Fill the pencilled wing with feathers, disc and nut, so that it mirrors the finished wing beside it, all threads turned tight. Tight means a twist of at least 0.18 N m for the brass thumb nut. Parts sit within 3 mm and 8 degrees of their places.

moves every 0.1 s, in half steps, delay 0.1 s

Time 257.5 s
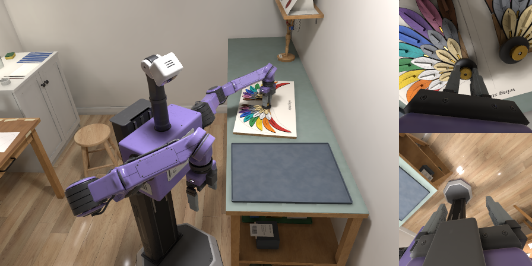C537 R490691417500600500444500417094e413657392 L585753651500600500590500545027e508713621

L499500502502646501500
L500500500502646501500
L500500500502648501500
L500500500499648502500
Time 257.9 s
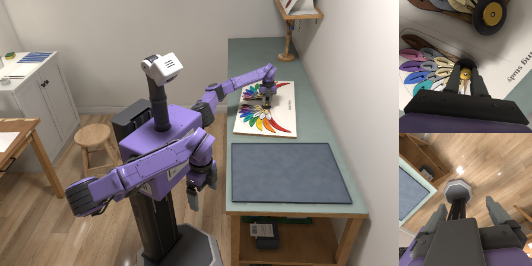C537 R490691417500600500444500417094e413657392 L585753651500600500598500478027e507709622

L500500500499648502500
L500500500499646502500
L500500500500646500500
L500500500500646500500
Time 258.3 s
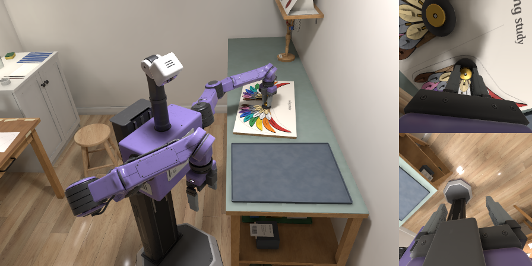C537 R491691417500600500444500417094e413657392 L585753651500600500553500415027e506706622

L500500500500646500500
L500500500500646500500
L500500500500646500500
L499500502500648500500
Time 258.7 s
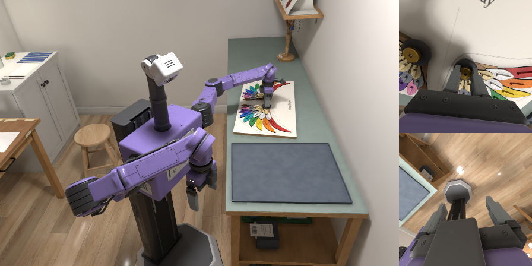C537 R491691417500600500444500417094e413657392 L585753651500600500478500402026e506703623

L499500502500648500500
L499500502500648500500
L500500500500646500500
L500500500502640501500
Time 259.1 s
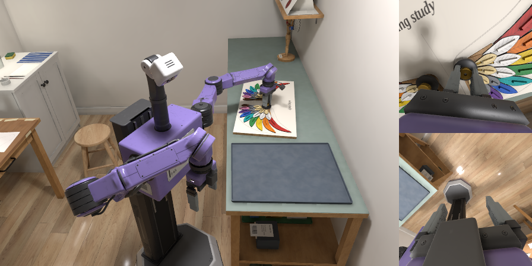C537 R491691417500600500444500417094e413657392 L585753651500600500415500447026e506700623

L500500500502602501500
L500500500500560500500
L500500500500526500500
hold
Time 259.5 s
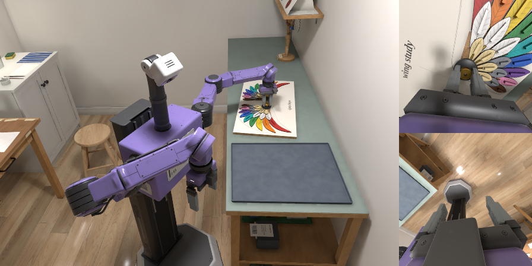C537 R491691417500600500444500417094e413657392 L585753651500600500400500497026e506698623

hold
hold
L500500500500488500510
L500500500500472500500
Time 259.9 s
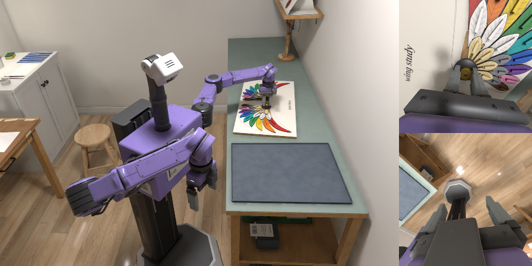C537 R491691417500600500444500417094e413657392 L585753651500600500400500499026e506698623

L500500500500436500500
L500500500500402500500
L500500500500376500500
L500500500500362500500e500510500
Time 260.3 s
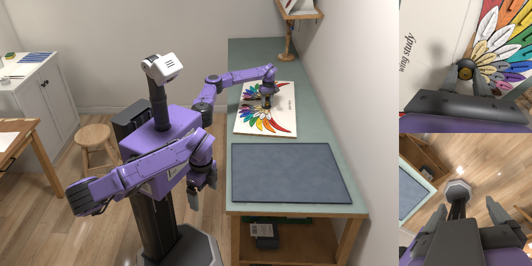C537 R491691417500600500444500417094e413657392 L585753651500600500406500465036e506700623

L500500500500358500500
L500500500500356500500
L500500500500356500500
L500500500500354500500
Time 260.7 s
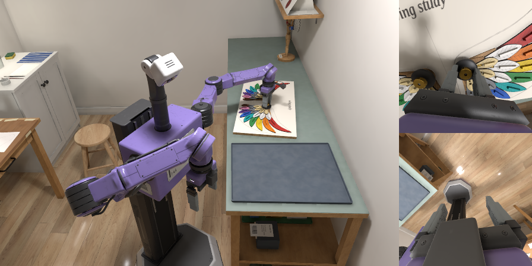C537 R491691417500600500444500417094e413657392 L585753651500600500465500406036e506702623

L500500500500354500500
L500500500500354500500
L498500499500356500500
L498500499500356500500
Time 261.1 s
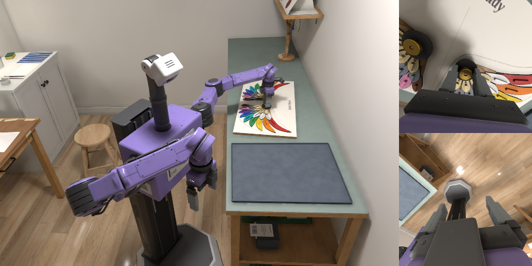C537 R491691417500600500444500417094e413657392 L585753651500600500532500405036e506705622

L500500500502356501500
L500500500500354500500
L500498500500354500500
L500498500500354500500
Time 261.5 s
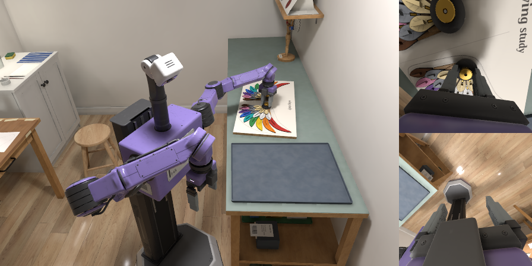C537 R491691417500600500444500417094e413657392 L585753651500600500589500454036e507709622

L500500500500356500500
L500500500500356500500
L500500500500356500500
L500500500500356500500
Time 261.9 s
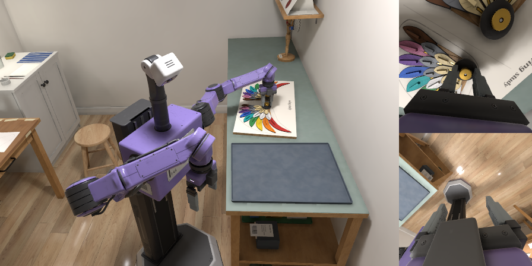C537 R491691417500600500444500417094e413657392 L585753651500600500596500530036e508713621

L498500499499356502500
L498500499499354502500
L500500500500354500500
L500500500500354500500
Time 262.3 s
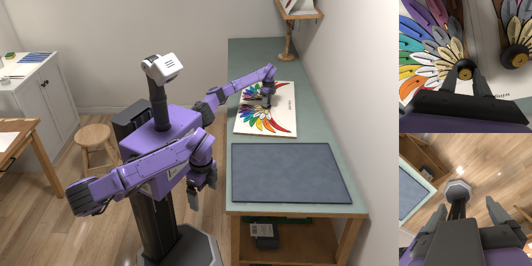C537 R491691417500600500444500417094e413657392 L585753651500600500547500588036e509717620

L500500500500356500500
L500500500500364500500
L501500498500398500500
hold
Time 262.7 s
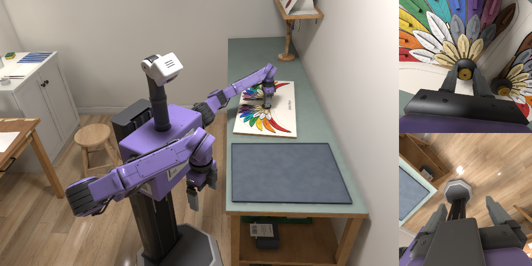C537 R491691417500600500444500417094e413657392 L585753651500600500468500595036e511721618

hold
hold
hold
hold
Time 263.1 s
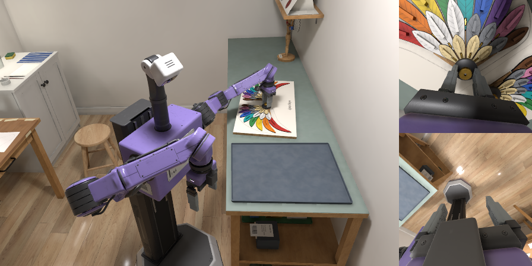C537 R491691417500600500444500417094e413657392 L585753651500600500457500590036e511721618

L500498500500544500487
L500498500500588500500
L500498500500624500500
L500500500500640500500
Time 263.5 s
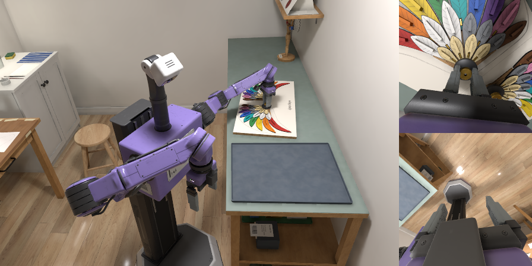C537 R491691417500600500444500417094e413657392 L585753651500600500481500598027e510719619

L499500502500646500496
L499500502500648500500
L499500502502648501500
L499500502502648501500
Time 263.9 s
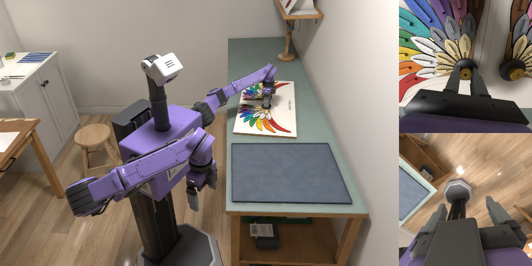C537 R491691417500600500444500417094e413657392 L585753651500600500555500583027e509716620

L499500502502646501500
L499500502500646500500
L499500502500648500500
L499500502500648500500
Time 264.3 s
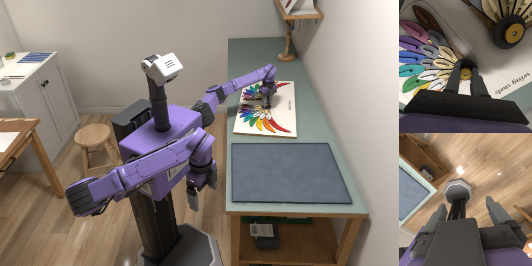C537 R490691417500600500444500417094e413657392 L585753651500600500598500520027e507712621

L499500502500648500500
L499500502500648500500
L499500502500648500500
L499500502501648498500
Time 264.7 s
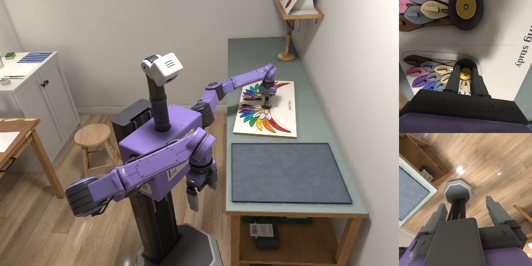C537 R491691417500600500444500417094e413657392 L585753651500600500583500444027e507708622

L499500502501648498500
L500500500501648498500
L500500500500648500500
L500500500500648500500
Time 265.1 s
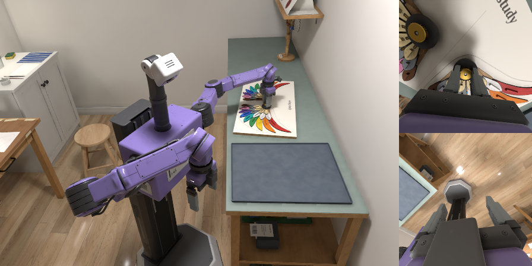C537 R491691417500600500444500417094e413657392 L585753651500600500518500402027e506705623

L500500500500648500500
L500500500500648500500
L500500500500648500500
L500500500500648500500
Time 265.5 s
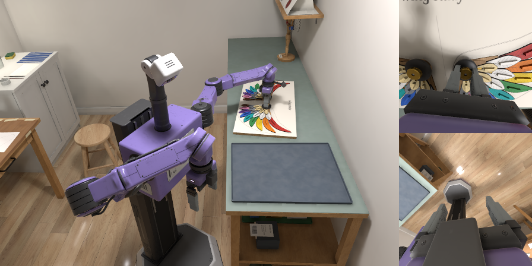C537 R491691417500600500444500417094e413657392 L585753651500600500443500418026e506702623

Re500500500 L500500500500646500500e500474500
L500500500500640500500
L500500500500604500500
hold
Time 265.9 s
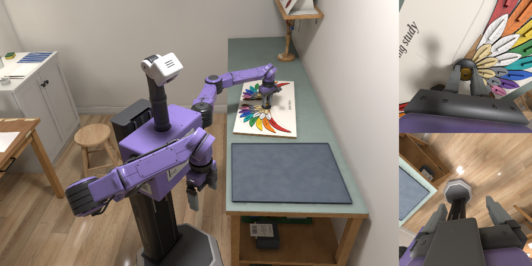C537 R491691417500600500444500417094e413657392 L585754651500600500402500480027e506698623

hold
hold
hold
hold
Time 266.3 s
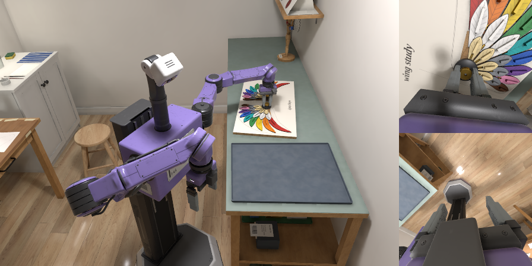C537 R491691417500600500444500417094e413657392 L585754651500600500400500498026e506698623

L500498500500490500510
L500498500503472499500
L500498500503438499500
L500498500501406498500
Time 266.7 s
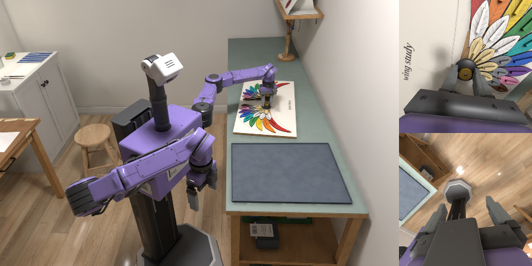C537 R491691417500600500444500417094e413657392 L585753651500600500400500491036e506698623

L498500499500382500500
L498500499500370500500
L500500500500366500500
L500500500500364500500
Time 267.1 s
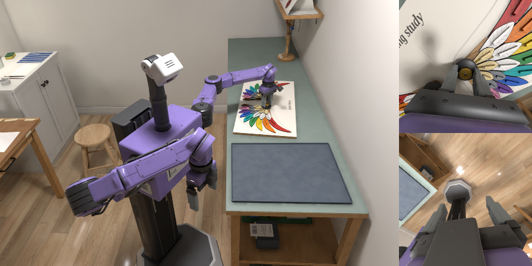C537 R491691417500600500444500417094e413657392 L585753651500600500424500435036e506701623

L500500500500364500500
L500500500500364500500
L500500500500364500500
L500500500501364498500
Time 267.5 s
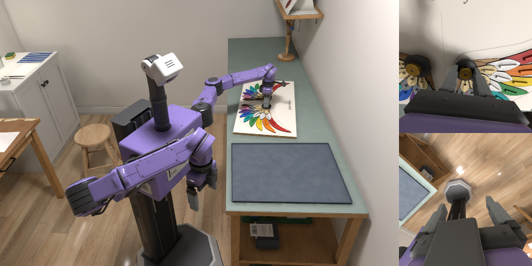C537 R491691417500600500444500417094e413657392 L585753651500600500486500401036e506704623

L500500500501362498500
L500500500501362498500
L498500499500364500500
L500500500500370500500
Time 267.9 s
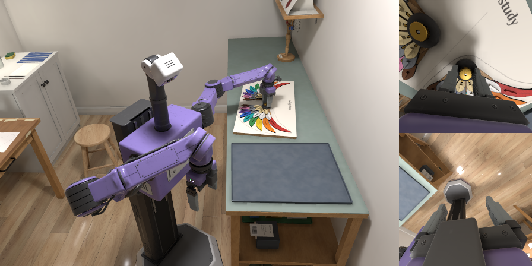C537 R491691417500600500444500417094e413657392 L585753651500600501556500417036e506707622

L500498500500404500500
hold
L500500500500476500500
hold
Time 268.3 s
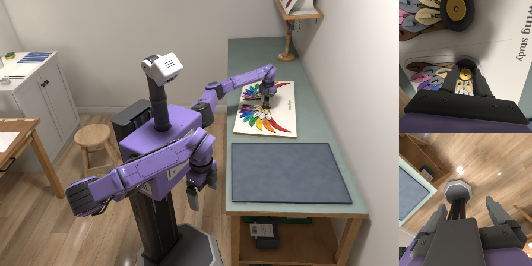C537 R491691417500600500444500417094e413657392 L585753651500600501589500454036e507709622

hold
hold
L500500500500546500487
L498498499500590500500
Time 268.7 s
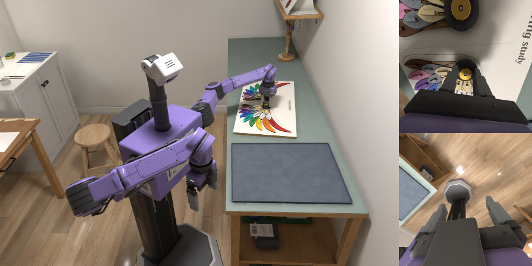C537 R491691417500600500444500417094e413657392 L585753651500600500589500455036e507709622

L498498499500628500500
L498498499500644500500
L498500499500650500496
L498500499500652500500
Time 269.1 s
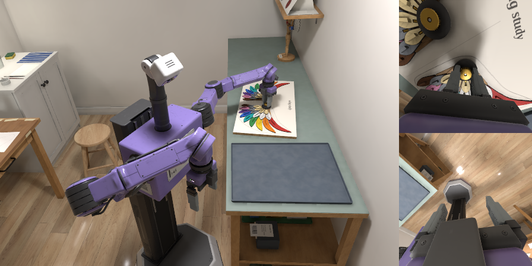C537 R491691417500600500444500417094e413657392 L585753651500600500545500410027e506706622

L498500499502652501500
L498500499502654501500
L498500499502654501500
L499500502501654503500
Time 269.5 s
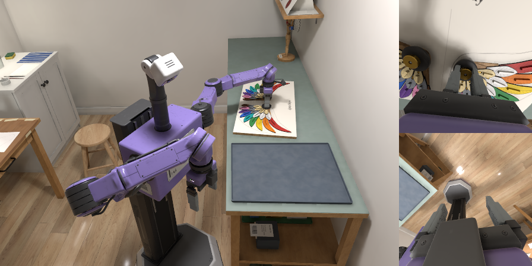C537 R491691417500600500444500417094e413657392 L585753651501600500465501406027e505703623

L499500502501652503500
L499500502501652503500
L499500502500652500500
L499500502500646500500
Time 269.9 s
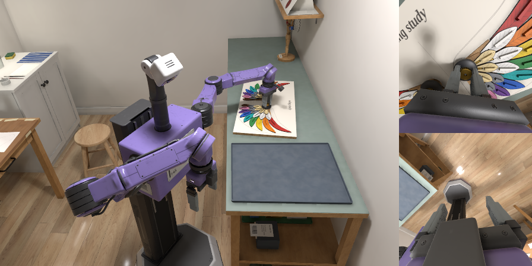C537 R491691417500600500444500417094e413657392 L585754651500600500408500461027e506700623

L499500502500608500500
hold
L499500502500528500500
hold
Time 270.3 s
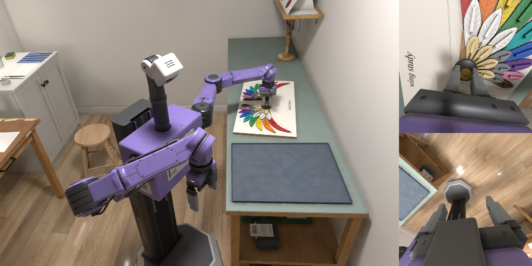C537 R491691417500600500444500417094e413657392 L585754651500600500401500517027e505698623

hold
hold
hold
L499498502500488500510
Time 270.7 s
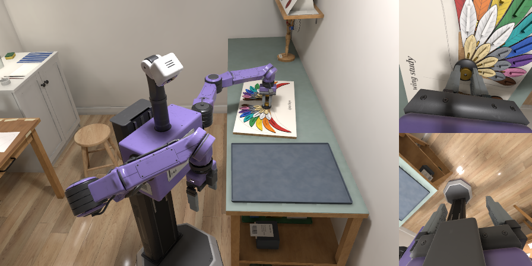C537 R491691417500600500444500417094e413657392 L585754651500600500402500519026e505698623

L501498503500470500500e503494499
L501498503500434500500
L500498500500398500500
L501498498500372500500
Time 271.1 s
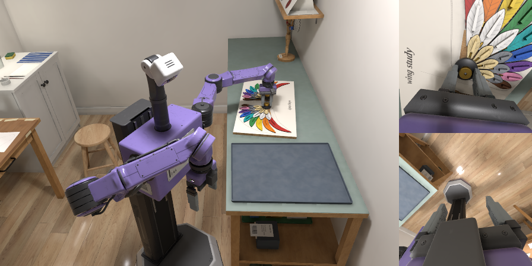C537 R491691417500600500444500417094e413657392 L585753652500600500400500491037e506698623

L501498498500360500500
L500500500500356500500
L500500500500354500500
L500500500500354500500
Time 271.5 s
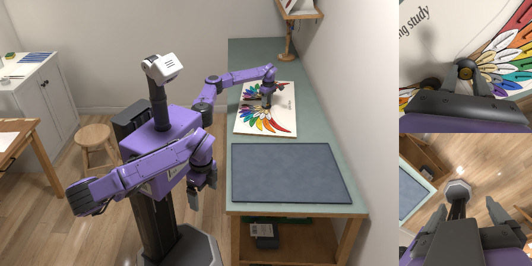C537 R491691417500600500444500417094e413657392 L585753652500600500434500425037e506701623

L500500500500354500500
L500500500500354500500
L498500499500352500500
L498500499500352500500
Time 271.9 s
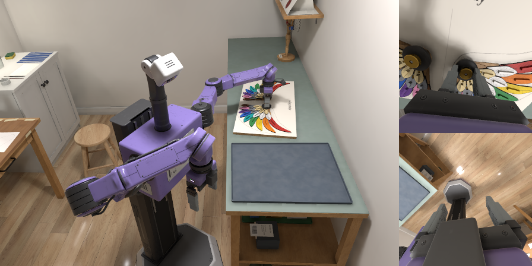C537 R491691417500600500444500417094e413657392 L585753651500600500516500401037e506704623

L500500500500352500500
L500500500500354500500
L500500500502360501500
L500500500502396501500
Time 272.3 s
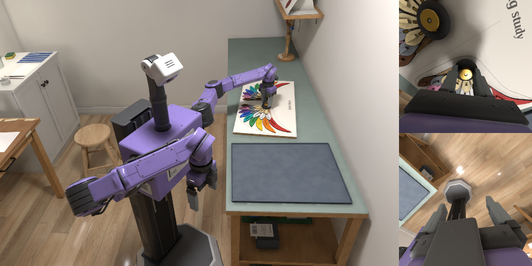C537 R491691417500600500444500417094e413657392 L585753651500600500574500433037e507707622

hold
L500498500500474500500
hold
hold
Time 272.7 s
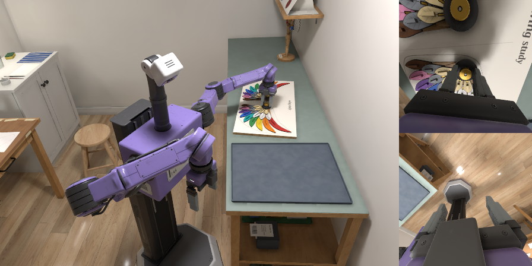C537 R491691417500600500444500417094e413657392 L585753652500600500589500455036e507708622

hold
L500500500500546500487
L500500500500592500500
L498500499500628500500
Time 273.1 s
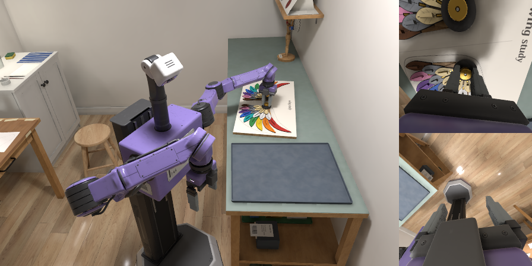C537 R491691417500600500444500417094e413657392 L585753651500600500580500440028e507708622

L498500499500644500500
L498500499500650500495
L498500499500646500500
L497500501499622502500
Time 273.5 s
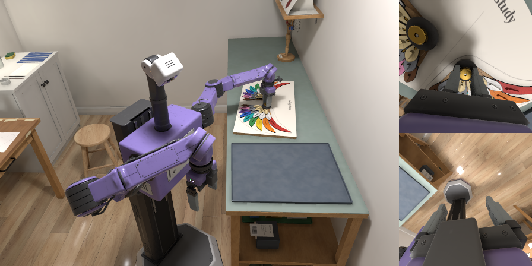C537 R491691417500600500444500417094e413657392 L585753651500600500516500401027e506705622

L497500501499594502500
L497500501499570502500
L497500501500558500500
L499500502500552500500
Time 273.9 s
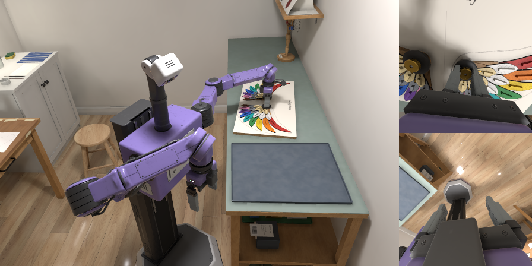C537 R491691417500600500444500417094e413657392 L585753651500600500470500404027e506703623

L499500502500556500500
L499500502500580500500
L499500502500610500500
L498500504500634500500
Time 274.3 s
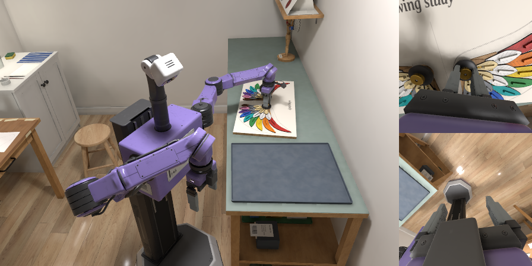C537 R491691417500600500444500417094e413657392 L585753651500600500436500423027e506701623

L498500504500646500500
L498500504500650500500
L498500504502644501500
L501500503502608501500
